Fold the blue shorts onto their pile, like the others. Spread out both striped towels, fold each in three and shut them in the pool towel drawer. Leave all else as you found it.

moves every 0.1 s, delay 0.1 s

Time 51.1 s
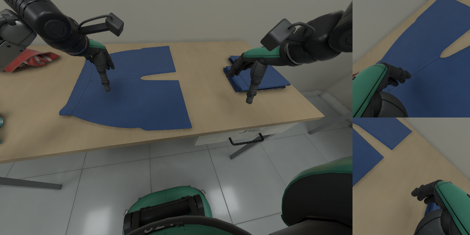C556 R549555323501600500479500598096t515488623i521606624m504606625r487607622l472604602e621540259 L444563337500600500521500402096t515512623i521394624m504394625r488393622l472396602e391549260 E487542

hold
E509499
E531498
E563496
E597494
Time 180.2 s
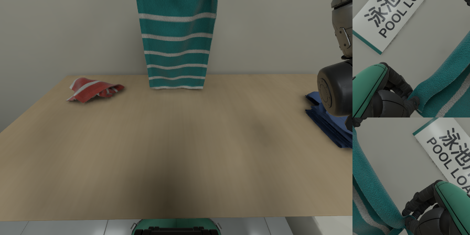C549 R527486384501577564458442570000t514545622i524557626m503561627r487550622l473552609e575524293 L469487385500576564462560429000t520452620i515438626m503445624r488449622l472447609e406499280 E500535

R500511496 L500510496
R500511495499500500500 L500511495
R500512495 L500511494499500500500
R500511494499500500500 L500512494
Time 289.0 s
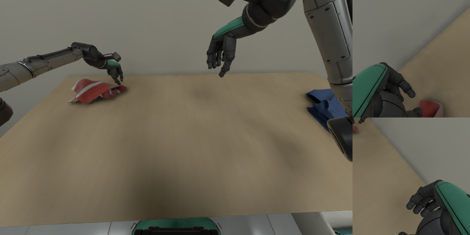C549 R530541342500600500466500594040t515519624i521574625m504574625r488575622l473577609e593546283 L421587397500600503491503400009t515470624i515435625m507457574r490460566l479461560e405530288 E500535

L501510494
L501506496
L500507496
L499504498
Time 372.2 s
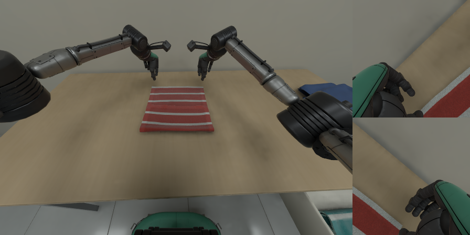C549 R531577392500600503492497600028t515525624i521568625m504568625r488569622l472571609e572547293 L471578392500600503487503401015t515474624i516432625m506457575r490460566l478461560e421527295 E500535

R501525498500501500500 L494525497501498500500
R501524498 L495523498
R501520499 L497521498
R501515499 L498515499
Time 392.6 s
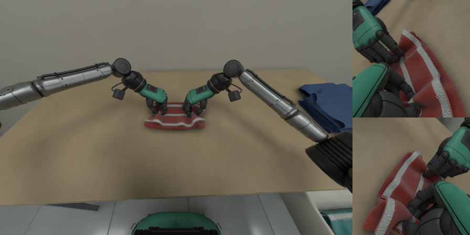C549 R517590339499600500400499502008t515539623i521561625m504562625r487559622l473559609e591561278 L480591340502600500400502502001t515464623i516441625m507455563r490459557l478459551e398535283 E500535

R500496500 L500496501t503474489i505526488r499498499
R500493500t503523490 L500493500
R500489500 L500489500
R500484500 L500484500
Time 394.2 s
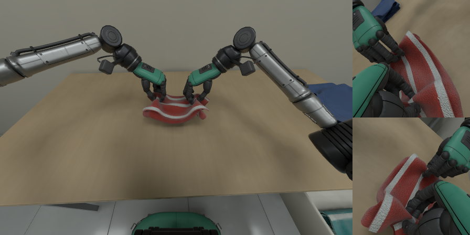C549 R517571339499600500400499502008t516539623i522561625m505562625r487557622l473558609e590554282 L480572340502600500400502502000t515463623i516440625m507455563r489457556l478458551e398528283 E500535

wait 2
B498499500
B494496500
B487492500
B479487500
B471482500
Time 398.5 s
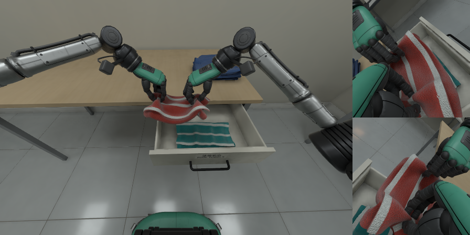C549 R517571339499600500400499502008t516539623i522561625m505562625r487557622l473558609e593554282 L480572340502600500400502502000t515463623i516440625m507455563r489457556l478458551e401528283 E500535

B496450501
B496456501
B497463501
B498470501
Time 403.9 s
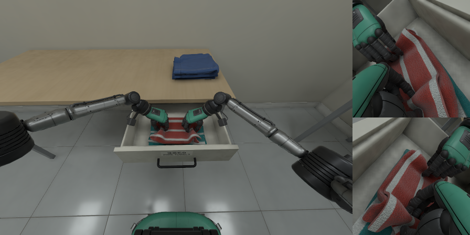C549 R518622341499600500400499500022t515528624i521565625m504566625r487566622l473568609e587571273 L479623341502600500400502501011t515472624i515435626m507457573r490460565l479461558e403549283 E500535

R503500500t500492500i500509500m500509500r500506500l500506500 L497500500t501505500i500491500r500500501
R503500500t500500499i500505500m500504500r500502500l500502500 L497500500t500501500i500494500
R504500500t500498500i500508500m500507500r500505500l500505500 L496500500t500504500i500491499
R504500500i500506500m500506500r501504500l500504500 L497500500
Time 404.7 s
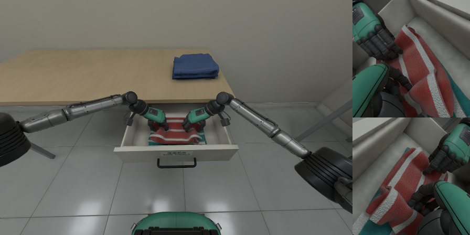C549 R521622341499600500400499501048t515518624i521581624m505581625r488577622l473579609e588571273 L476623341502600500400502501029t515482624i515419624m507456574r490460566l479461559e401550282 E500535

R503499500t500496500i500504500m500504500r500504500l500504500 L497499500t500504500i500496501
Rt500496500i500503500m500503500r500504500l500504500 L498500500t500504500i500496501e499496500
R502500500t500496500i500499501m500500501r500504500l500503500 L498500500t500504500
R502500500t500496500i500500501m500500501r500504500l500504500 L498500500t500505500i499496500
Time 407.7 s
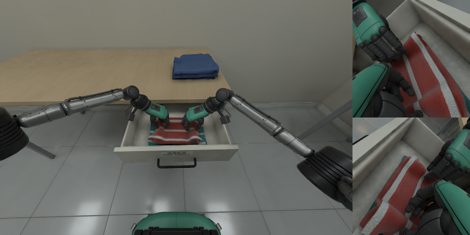C549 R518616338499600500400499501024t515528624i521566625m504568625r488567622l473568609e589570273 L480617341502600500400502501012t515472624i516434625m506457574r490460565l478461559e402547284 E500535

R501507500 L499507500t499502501i499498501
R501510500i500503500r500503500l500503500 L499510500t500506502l500500501
R501511499 L499512499m500500501l500500501
R501511500t500499500m500501500r500501500l500502500 L499511499t500502500i500498500
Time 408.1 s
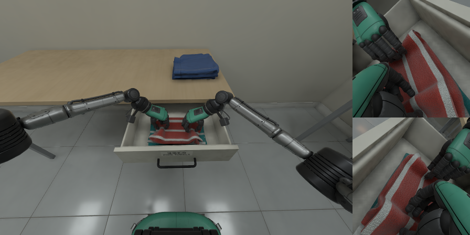C549 R518619338499600500400499501027t515526624i521568625m504568625r488568622l473570609e589571272 L479620341502600500400502501014t515474625i515433626m506456574r490460566l479461559e403548284 E500535

R501509500t500499500r500501500l500501500 L499509500
R500507500t500499500 L499507500e502500501
Rt500499500 L500505499t500501500
Rt500499500i500501500 L500502500
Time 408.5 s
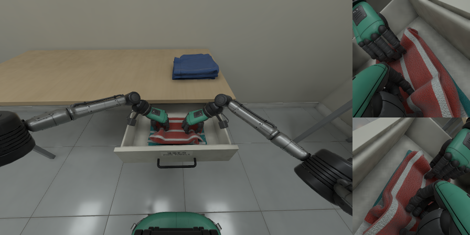C549 R519623339499600500400499501028t515525624i521568625m504569625r488569622l473571609e588572272 L479624341502600500400502501016t515475624i515432626m506456574r490460566l479461560e403550284 E500535

hold
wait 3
Rt500497501i500503501m500503501r500502500l500502500 L500502500t500502500i499497500
L499502500t500503500i499496500
R501501500i500503500m501503500
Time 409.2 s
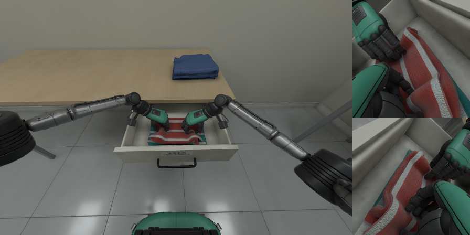C549 R519623339499600500400499501032t515523625i521570626m504570625r488570622l473572609e588572272 L479624342502600500400502501018t515476624i515431625m506456574r490460566l479461560e404549284 E500535

Rt501498500i500503500 Lt500502500i500496500
Rt501498500i500503500m500503500r500502500l500501500 Lt500503500i500495500
R501501500t501497499i500504500m500504500r500503500l500502500 L499501500t500503500i500495500
R502501499t500497499i500505500m500504500r500503500l500503500 L498501500t501504500i500494500
R502500499t500496500i500506500m500505500r500503500l500503500 L498501500t501504500i500494500
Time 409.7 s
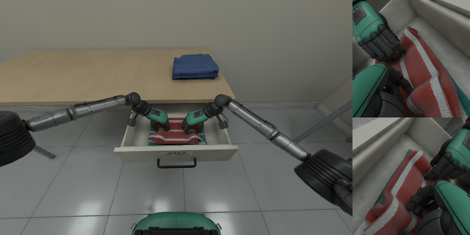C549 R519623339499600500400499501037t515520625i521572625m504573625r488572622l473574609e588572272 L479624341502600500400502501023t515479624i515427625m506456574r490460566l479461560e403550284 E500535

R502500500t500495500i500506500m500505500r500504500l500504500 L497501500t500505500i499493500
R503500500t500497500i500505500m500505500 L497500499t500503500i500494500
R503501500t500498500i500506500m500506501r500504500l500504500 L497500499t500503500i500493500
R503500500 L497500500t500501500i500494500
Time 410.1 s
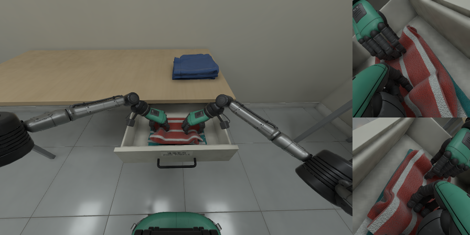C549 R520623338499600500400499501048t515516624i521579625m504579625r488577622l473579609e589572271 L477624341502600500400502501031t515484624i515421625m506456574r490460566l479461560e403550283 E500535

R504500500t500497500i500506499m500506500r500504500l500504500 L497501500t500503500i500493500
R504500500t500497500i500504500 L497501500i500495500
R504501500t500496500i500504500m499504500r500504500l500504500 L496500500t500504500i500494500
R503501500m499503500 L496500500i500496500
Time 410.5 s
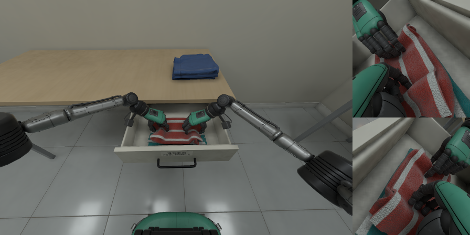C549 R522623338499600500400499501056t515513624i521585625m504584625r488581622l473583609e590572271 L476624341502600500400502501036t515487624i515416625m506456574r490460566l479461560e402550283 E500535

R503500500t500496500i500503500m500504500r500504500l500504500 L497500500t500503500i500496500
Rm500503500 L498500500i500497500
R502500500 Lt500502500i500498500
Rm500500501 L499501500i500500501
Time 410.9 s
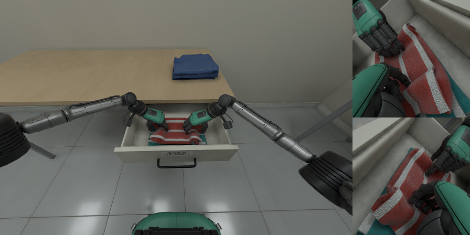C549 R523623338499600500400499501064t515509624i521588625m504588625r487585622l473588609e590572271 L475624341502600500400502501041t515490624i515412625m506456574r490460566l479461560e401550282 E500535

Ri500499500m500499500
Ri500498500m500498500 L500500500i500502500
Ri500497500m500498500
Rm500498500 Li500503500
Ri500497501m500497500
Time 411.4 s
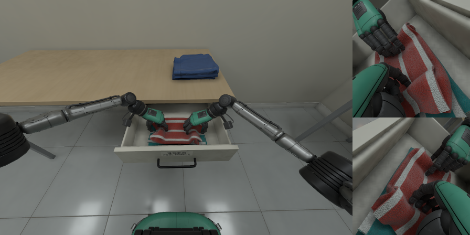C549 R523623338499600500400499501063t515509624i521587625m504587625r487586622l473588609e590572270 L475624341502600500400502501042t515491624i515412625m506456574r490460566l479461560e401550282 E500535

R500496500 L500499500t500499500
R500489500i500497500 L500497500t500493500i500508500m500500499r500500499l500500499
R501483500m500498500 L500495500t500498500i500502500m500501500l501500500
R501480500i500499500m500499500 L501494500t500498500i501503500l501500500
R501481500i500501500m500501500 L501495500t500492500i501508500m500500498r500500499l500500499
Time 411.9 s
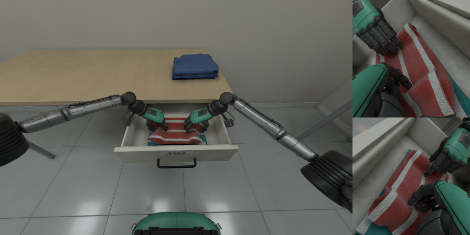C549 R523619338499600500400499501060t515509624i521583625m504584625r487586622l473588609e591571271 L475623341502600500400502501036t515487624i515417625m506456574r490460566l479461559e401549282 E500535

R502483500m500501500 L501498500t500501500i500501500m500499500r500500501l499500500
R503485500i500501500 L502499500t500495500i500506500m500500499r500499500
R503485500 L502500500t499500500i500502500m500500501r500500501l500500501
R503486500e505493502 L502500500t500501500i500502500
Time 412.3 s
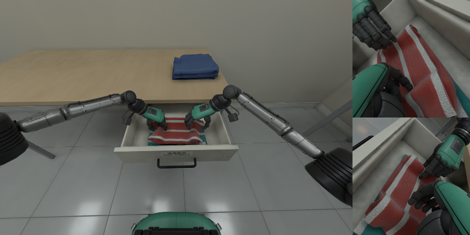C549 R524612338499600500400499501061t515509624i521584625m504585625r487586622l473588609e593569271 L475622341502600500400502501032t515485624i515420626m506456573r490460566l478461559e401549282 E500535

R504486500 L502500500t500494499i500507499r500500499l501500499
R505487500 L503499500t500498500i499502500r499500500l501500500
R505488500 L503499500t500496500i500504500r499500500
R505489501 Lt500497500i500504500r500500501
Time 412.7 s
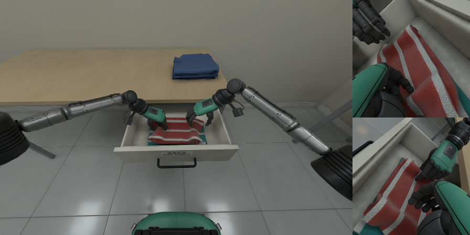C549 R526606338499600500400499501061t515509624i521585626m504585625r487586622l473588609e595566272 L476622341502600500400502501025t515481624i515426625m506456574r490460566l479461559e402549283 E500535

R505489501 L501500500t500496500
R504491500 L502500500t500496500i500505500
R503493500 Lt500496500
R503494500 Lt500496500i500505500
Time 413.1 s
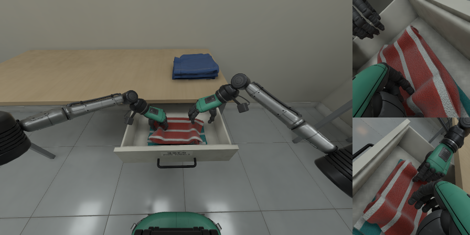C549 R528602339499600500400499501061t515509624i521585626m504585625r487586622l473588609e596564272 L477622341502600500400502501020t515477624i515429625m506457574r490460566l479461560e402549283 E500535

R502496500 L501500500t500496500i500504500
R501498499 Li500504499
Lt500489498i501512497m500500498r500500498l500500498
Lt502482495i503519494m500500497r500500497l500500497
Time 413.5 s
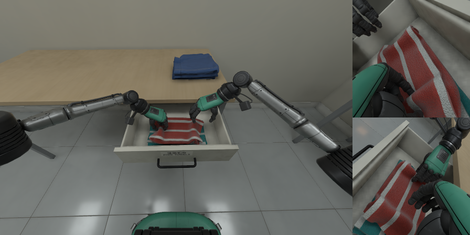C549 R528600339499600500400499501061t515509624i521585626m504585625r487586622l473588609e596564272 L478622341502600500400502501014t515474624i515433625m506456574r490460566l479461560e402549283 E500535

R500500500 Lt502481494i503519494m500500497r500500497l501500497
Lt502484494i503517494m500500497r500500497l501499497
Lm500500497r500500497
Lt502485495i502516494m500500497r500500497l500500498
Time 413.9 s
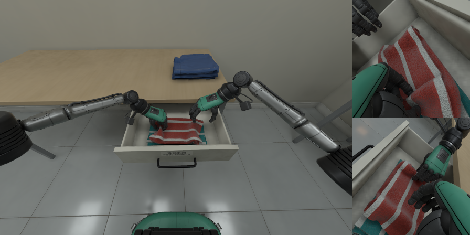C549 R528600339499600500400499501061t515509624i521585626m504585625r487586622l473588609e596564272 L478622341502600500400502501002t515466623i517440624m506456570r490460562l479460556e402549283 E500535

Li502517494m500500497r500500497l500500498
Lt502484495m500500497l500500498
Li503518493m500500497r500499497l500499498
Lt502483494m500500497l500499498
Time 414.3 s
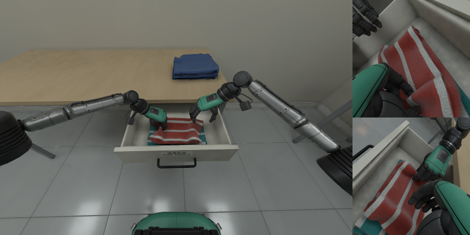C549 R528600339499600500400499501061t515509624i521585626m504585625r487586622l473588609e596564272 L478622341502600500400502501002t515466623i517441624m507456566r490460559l479460553e402549283 E500535

Lt502483494m500499498
Lm500499498r500499499l500499499
Lm500499499
L499499499r499499499
Lt501483494r499499499
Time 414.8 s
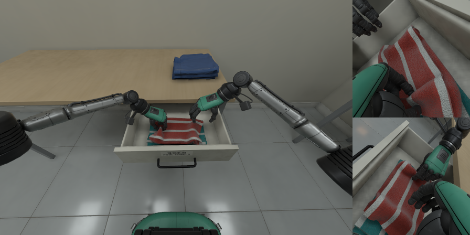C549 R528600339499600500400499501061t515509624i521585626m504585625r487586622l473588609e596564272 L478622341502600500400502501003t516465623i518441625m507455563r490459557l478459551e402549283 E500535

hold
Li501519493r500499499
hold
hold
Lt502482494
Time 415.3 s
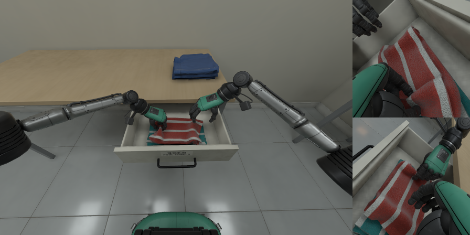C549 R528600339499600500400499501061t515509624i521585626m504585625r487586622l473588609e596564272 L477622341502600500400502501003t515466623i516441625m507455563r490457556l478459551e402549283 E500535

Li504519492
L500498500t503481493
L499495500500500502500
L499490500500500504500i501520492
L499487499500500505500e500486504
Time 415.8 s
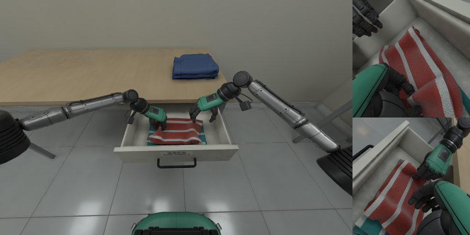C549 R528600339499600500400499501061t515509624i521585626m504585625r487586622l473588609e596564272 L477620341500600500400500501002t517465623i519441625m507455563r490457556l478459551e402548283 E500535

L498487499500500506500
L498486500500500506500
L498488500500500507500t503480493
L498491500500500507500
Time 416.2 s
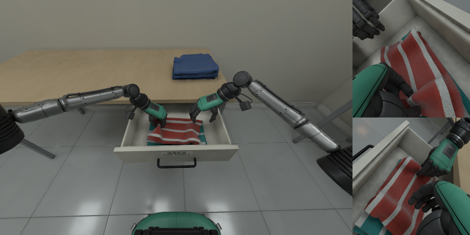C549 R528600339499600500400499501061t515509624i521585626m504585625r487586622l473588609e596564272 L476615341492600500400492501002t515466624i516442625m507455563r490457556l478459551e402543285 E500535

L498494499500500507500
L497497499500500507500
L495499500500500507500
L494500500500500507500
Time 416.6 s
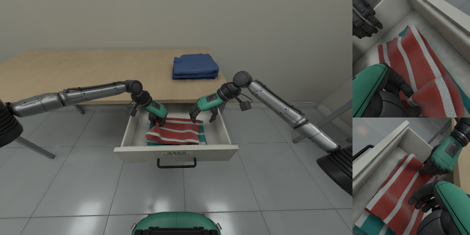C549 R528600339499600500400499501061t515509624i521585626m504585625r487586622l473588609e596564272 L474613341481598500402481500002t515466624i516442625m507455563r490457556l478459551e403539286 E500535

L493500500500500508500
L494499500500500508500
L494499500500500508500
L495500499500500507500
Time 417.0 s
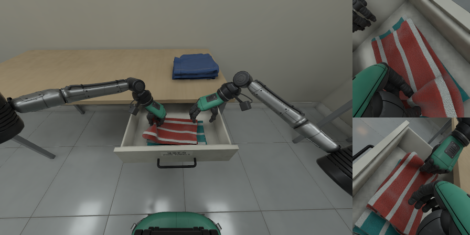C549 R528600339499600500400499501061t515509624i521585626m504585625r487586622l473588609e596564272 L471613341471596500404471500002t515466624i516442625m507455563r490457556l478459551e405537287 E500535

L495501500500500507500
L497502500500500507500
L497505500500500507500
L498508500500500506500e509497505
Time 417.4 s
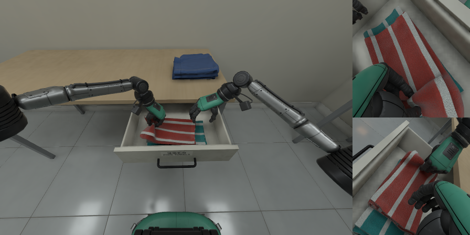C549 R528600339499600500400499501061t515509624i521585626m504585625r487586622l473588609e596564272 L469614341461592500408461500003t515466624i516443625m507455563r490457556l478459551e407536289 E500535

L498510500500500506500
L499510500500500506500
L499510500500500506500
L499509500500500505500
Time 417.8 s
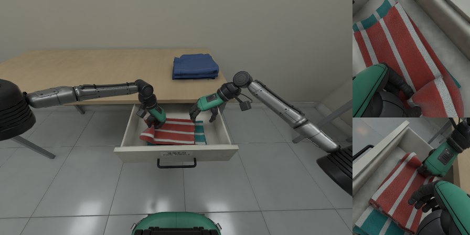C549 R528600339499600500400499501061t515509624i521585626m504585625r487586622l473588609e596564272 L468618341453588500412453500003t515467624i516443625m507455563r490457556l478459551e411536291 E500535

L499507500
hold
hold
hold
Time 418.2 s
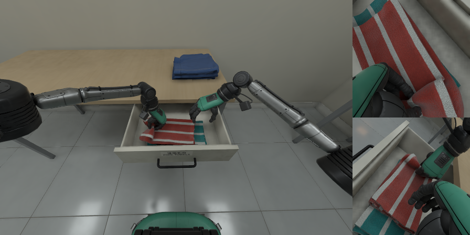C549 R528600339499600500400499501061t515509624i521585626m504585625r487586622l473588609e596564272 L468620342451587500413451500003t515467624i516443624m507455563r490457556l478459551e413537292 E500535

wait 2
L499500500t502481494i503516494m500500501r500500501
L497499500t501490497i501507498m500501505r500502503l501501504
L496499499t500502499i499495500m500501509r500502506l501502507
L496499499t500502500i499495501m500501506
L497499500t501507500i499490500l500501504
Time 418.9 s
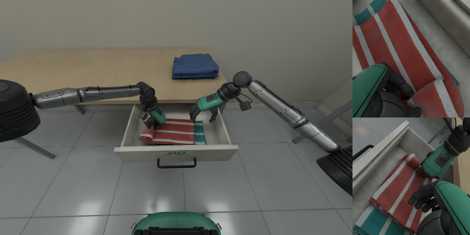C549 R528600339499600500400499501061t515509624i521585626m504585625r487586622l473588609e596564272 L467620341451587500413451500007t514469624i516439625m507456569r490459561l479460556e412537291 E500535

L497498500t501503500i499494500m500500502r500500502
L496498500t501508500i500490500r500500502l500500502
L496498500t500502500i500494500m500500502r500500502
L497497500t500506500i500490500m499500502r500500502
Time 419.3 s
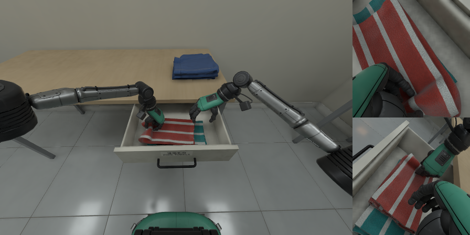C549 R528600339499600500400499501061t515509624i521585626m504585625r487586622l473588609e596564272 L465620342450587500413450500016t515475624i515431625m507457572r490460563l478461559e411536291 E500535

L497497499t500502500i500494500r500500502
L498497499t500506500i500491500
L498497500t500504500m500500501
L499496500t500506500i500492499
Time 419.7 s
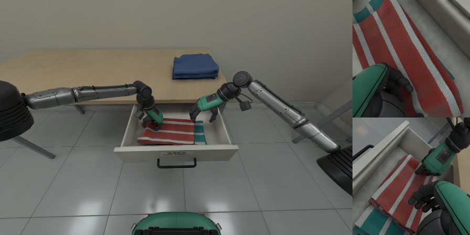C549 R528600339499600500400499501061t515509624i521585626m504585625r487586622l473588609e596564272 L464619341450587500413450500025t515479624i515422625m506457574r490460566l478461560e410536290 E500535

L499496500
L500494500500500499500i500497500
L500492500500500497500
L501489499500500495500i500504501
